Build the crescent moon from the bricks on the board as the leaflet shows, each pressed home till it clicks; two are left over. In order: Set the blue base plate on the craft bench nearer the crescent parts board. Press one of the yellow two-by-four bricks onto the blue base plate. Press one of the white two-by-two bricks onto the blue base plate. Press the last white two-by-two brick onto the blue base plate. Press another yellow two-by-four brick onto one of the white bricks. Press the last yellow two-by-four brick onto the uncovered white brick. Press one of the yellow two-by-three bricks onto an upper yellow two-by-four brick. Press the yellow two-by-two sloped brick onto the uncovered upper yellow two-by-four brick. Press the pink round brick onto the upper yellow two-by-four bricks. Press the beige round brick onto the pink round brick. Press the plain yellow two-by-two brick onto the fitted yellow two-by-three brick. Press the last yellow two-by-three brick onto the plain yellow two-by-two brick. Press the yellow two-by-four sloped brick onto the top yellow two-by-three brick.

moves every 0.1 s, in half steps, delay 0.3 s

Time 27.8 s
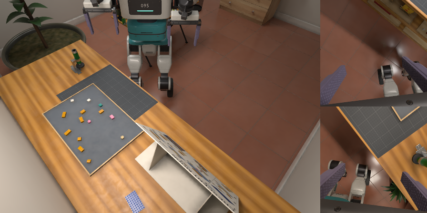C553 R427654497500600500400500502128e371600546 L532659477500600500400500501128e582604532

hold
R500494500 L500494500
R500482500e500482500 L500482500e500482500
R500464500e500464500 L500464500e500464500
R500452500e500456500 L500452500e500456500
R500450500e502456500 L500450500e498456500
R500456500e502458500 L500456500e498458500
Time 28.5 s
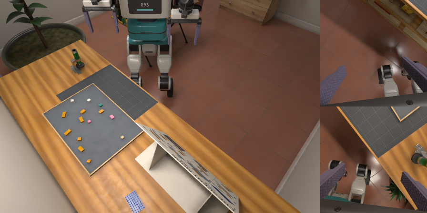C553 R427648497500600500400500502128e371596546 L532653477500600500400500501128e582600532

R500460500e500460500 L500460500e500460500
R500466500e498462500 L500466500e502462500
R500478500e496468501 L500478500e504468499
hold
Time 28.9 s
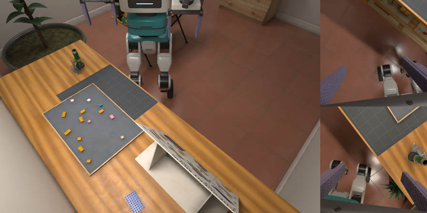C553 R427638497500600500400500502128e371587546 L532643477500600500400500501128e582590532

hold
hold
hold
hold
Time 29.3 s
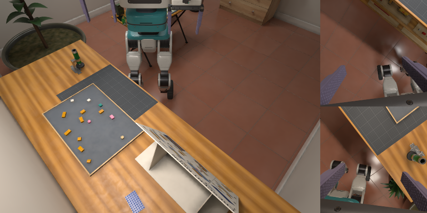C553 R427637497500600500400500502128e371583546 L532642477500600500400500501128e582586532

B501500502
B505500508
B512500518
B519500528
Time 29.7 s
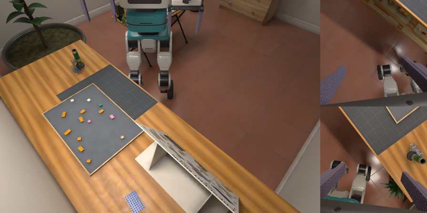C553 R427637497500600500400500501128e371583545 L532642478500600500400500501128e582586532

L502502498 B525501538
R502500498 B530502546
B535502554
B539502561
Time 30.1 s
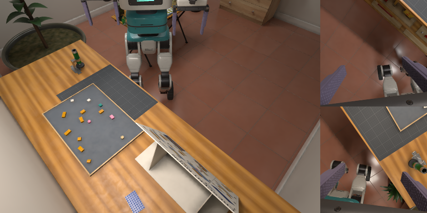C553 R435637485500600500400500493128e375583529 L541642475500600500400500493128e587586533

R502502498 L502500500 B543502567
B546503572
B549504576
B550504578
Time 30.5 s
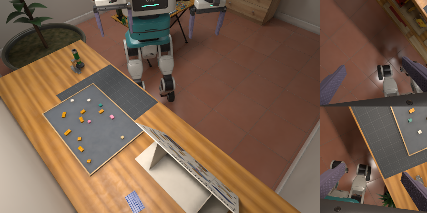C553 R457637462500600500403500475128e391583494 L564642471500600500403500475128e598586537

B551504579
B551504579
B550503577
B548503574
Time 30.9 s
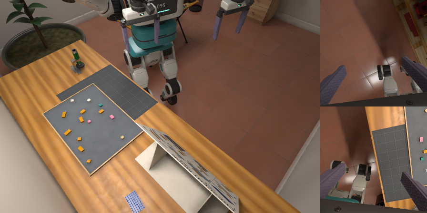C553 R492637438500600500412500453128e419583453 L593642472500600500412500453128e610587545

B545503571
B542503566
B538502559
L500500500 B533502552
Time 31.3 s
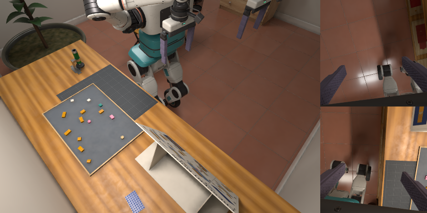C553 R529637424500600500425500434128e455583422 L620642480500600500425500434128e620587554

B528501544
B523501535
R497498500 B517500525
L499500499 B510500516
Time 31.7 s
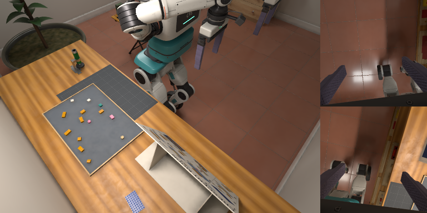C553 R560637419500600500438500422128e485583405 L639642490500600500438500421128e626587563

L497498497
R497500500
R497500500
hold
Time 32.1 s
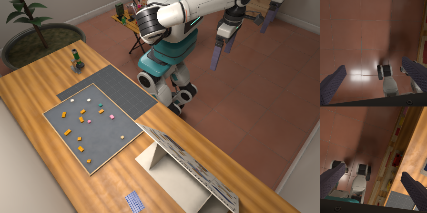C553 R567637418500600500441500419128e495583400 L644642493500600500441500419128e627587565

hold
hold
hold
hold
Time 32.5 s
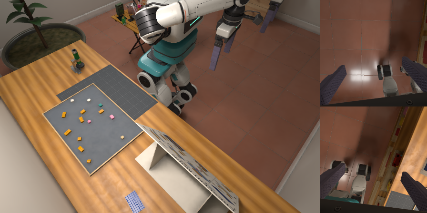C553 R566637418500600500441500419128e494583401 L643642493500600500441500419128e627586565

Re504510493
Re507518488
hold
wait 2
B501500498
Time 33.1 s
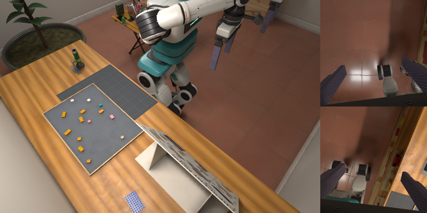C553 R566637418500600500441500419128e495585399 L643642493500600500441500419128e627587565

B507500489
B519500473
L501502496 B531499456
R503504494 B540498443
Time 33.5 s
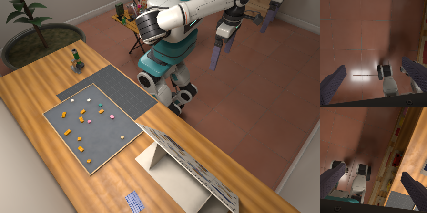C553 R566636417500600500440500420128e495585399 L643641491500600500440500420128e629587563

R498502496 L500502494 B543497437
B543497438
B539498444
B530499456
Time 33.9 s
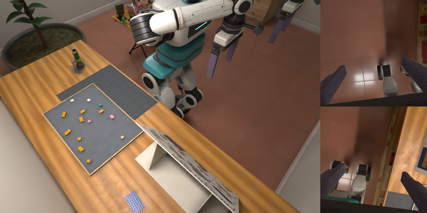C553 R561637400500600500428500431128e488585393 L650642460500600500428500431128e647587534

B519499472
R500498504 L499498506 B507500488
L501498507 B500500490
R503498504 B498500480
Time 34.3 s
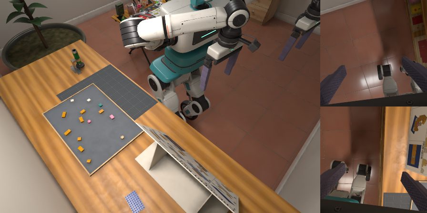C553 R555637386500600500419500441128e482585390 L651642433500600500419500441128e658587507

R498500499 L499498497 B499500465
L496500494 B500500451
B501500440
B501500433
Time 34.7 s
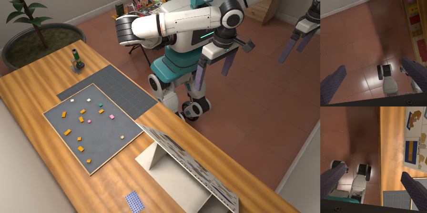C553 R548637386500600500416500446128e475585394 L647642427500600500416500446128e659587500

B500500430
R498500499 B500500429
B500500430
B500500435
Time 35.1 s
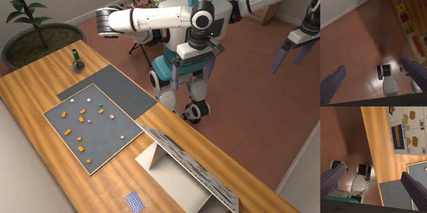C553 R526637386500600500407500464128e456585409 L631642407500600500407500464128e657587476

B500500443
B500500454
R502500500 B500500467
B500500481
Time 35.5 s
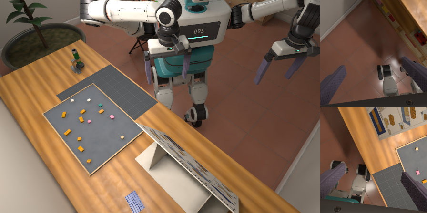C553 R503637392500600500401500485128e440585427 L610642389500600500401500485128e651587453

R504500500 L502500500
L504500502
hold
L500500500
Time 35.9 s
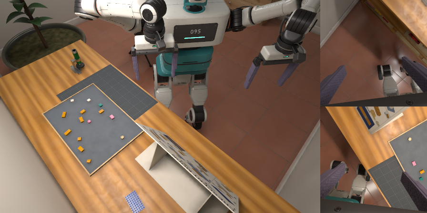C553 R498637394500600500400500490128e436585434 L604642386500600500400500490128e648587446

hold
hold
hold
hold
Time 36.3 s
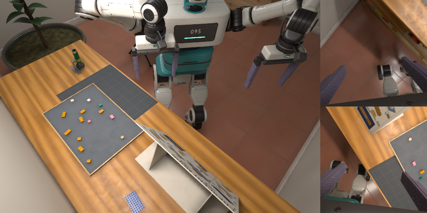C553 R498637394500600500400500490128e436585434 L605642386500600500401500490128e648587446

Re498508494
Re496516488
hold
Re498508494
hold
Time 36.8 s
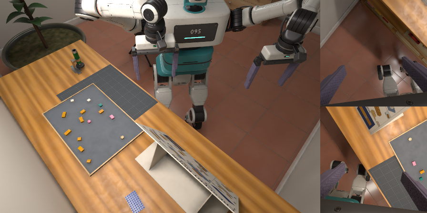C553 R498637394500600500400500490128e436587432 L605642386500600500401500490128e648587446

hold
hold
R492508496500508500460
R482518492500516500460
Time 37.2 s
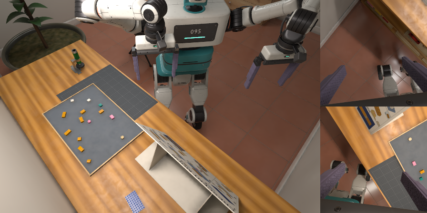C553 R498637394500600500400500490128e436588431 L605642386500600500401500490128e648587446

R474530487504524500460
R468538483506532500460
R464540481508536500466
R464540481510536498500
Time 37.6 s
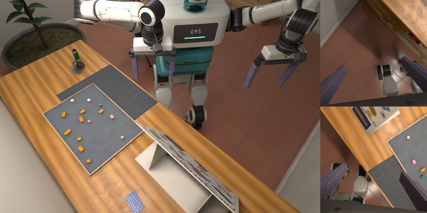C553 R495640392500600501400500501101e434590432 L605642386500600500401500490128e648587446

R465538479510534498500
R465538477508534498500
R467536475508536498500e488516502
R467536473508536496500e490514500
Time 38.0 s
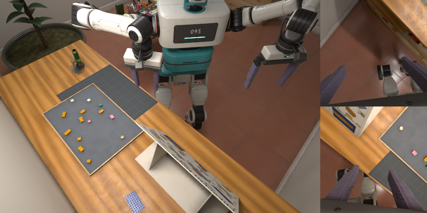C553 R487649388503600508404500528067e430595431 L605642386500600500401500490128e648587446

R467534471508534496500
R467534471508534496500
R469534469508536494500
R469532467506536494500
